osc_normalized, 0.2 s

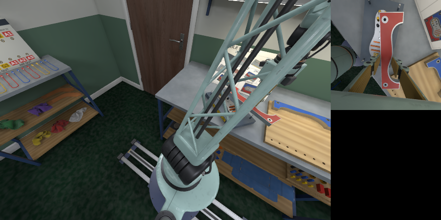R -147 -485 132, -2 -1 -100, -62 -78 2, 45. Base. Camera 23 147 595, 36 -52 -77, -83 -56 0

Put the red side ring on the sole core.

[0.284, 0.075, 0.046, 0.004, -0.003, -0.114, 0.60, 0.000, 0.000, 0.000]
